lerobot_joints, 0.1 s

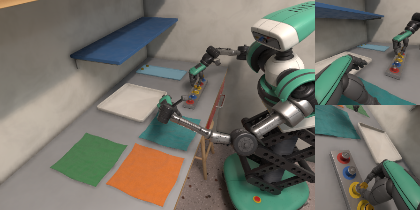R joints 6 69 12 139 62 -72 27, 445 -254 76, 2 2 -100, 96 29 3, 7, tips 17 31 124, 16 60 125, 7 45 63, -10 43 56, -22 42 51. L joints 65 17 -23 68 96 -88 -27, 581 34 115, -40 -54 -74, -45 82 -35, 96, tips 15 12 123, 21 -106 124, 4 -106 125, -12 -107 122, -28 -104 102. Torso joints 151. Base. Camera 606 964 760, 5 -83 -56, -100 -3 -5
{"right_j1.pos": 5.8, "right_j2.pos": 69.4, "right_j3.pos": 12.2, "right_j4.pos": 138.7, "right_j5.pos": 61.9, "right_j6.pos": -72.1, "right_j7.pos": 26.6, "right_grip.pos": 7, "right_thumb_x.pos": 16.6, "right_thumb_y.pos": 30.7, "right_thumb_z.pos": 123.7, "right_index_x.pos": 15.8, "right_index_y.pos": 59.7, "right_index_z.pos": 124.8, "right_middle_x.pos": 6.9, "right_middle_y.pos": 44.9, "right_middle_z.pos": 62.5, "right_ring_x.pos": -9.9, "right_ring_y.pos": 43.0, "right_ring_z.pos": 55.7, "right_little_x.pos": -21.8, "right_little_y.pos": 41.9, "right_little_z.pos": 50.5, "left_j1.pos": 64.9, "left_j2.pos": 17.0, "left_j3.pos": -23.4, "left_j4.pos": 68.2, "left_j5.pos": 95.6, "left_j6.pos": -87.6, "left_j7.pos": -27.4, "left_grip.pos": 100, "left_thumb_x.pos": 15.1, "left_thumb_y.pos": 12.1, "left_thumb_z.pos": 123.1, "left_index_x.pos": 21.1, "left_index_y.pos": -105.7, "left_index_z.pos": 124.2, "left_middle_x.pos": 4.0, "left_middle_y.pos": -106.2, "left_middle_z.pos": 125.3, "left_ring_x.pos": -12.5, "left_ring_y.pos": -106.9, "left_ring_z.pos": 121.5, "left_little_x.pos": -28.1, "left_little_y.pos": -104.4, "left_little_z.pos": 102.2, "t1.pos": 151.4, "forward.pos": 0.0, "left.pos": 0.0, "turn_left.pos": 0.0}

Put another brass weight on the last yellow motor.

{"right_j1.pos": 6.2, "right_j2.pos": 69.6, "right_j3.pos": 11.7, "right_j4.pos": 138.5, "right_j5.pos": 61.9, "right_j6.pos": -72.0, "right_j7.pos": 26.7, "right_grip.pos": 0, "right_thumb_x.pos": 18.3, "right_thumb_y.pos": 43.7, "right_thumb_z.pos": 119.7, "right_index_x.pos": 17.6, "right_index_y.pos": 47.7, "right_index_z.pos": 120.6, "right_middle_x.pos": 6.8, "right_middle_y.pos": 44.9, "right_middle_z.pos": 62.4, "right_ring_x.pos": -10.0, "right_ring_y.pos": 43.2, "right_ring_z.pos": 55.5, "right_little_x.pos": -21.5, "right_little_y.pos": 42.0, "right_little_z.pos": 50.4, "left_j1.pos": 64.9, "left_j2.pos": 17.0, "left_j3.pos": -23.4, "left_j4.pos": 68.2, "left_j5.pos": 95.6, "left_j6.pos": -87.6, "left_j7.pos": -27.4, "left_grip.pos": 100, "left_thumb_x.pos": 15.1, "left_thumb_y.pos": 12.1, "left_thumb_z.pos": 123.1, "left_index_x.pos": 21.1, "left_index_y.pos": -105.7, "left_index_z.pos": 124.2, "left_middle_x.pos": 4.0, "left_middle_y.pos": -106.2, "left_middle_z.pos": 125.3, "left_ring_x.pos": -12.5, "left_ring_y.pos": -106.9, "left_ring_z.pos": 121.5, "left_little_x.pos": -28.1, "left_little_y.pos": -104.4, "left_little_z.pos": 102.2, "t1.pos": 151.4, "forward.pos": 0.0, "left.pos": 0.1, "turn_left.pos": 0.0}
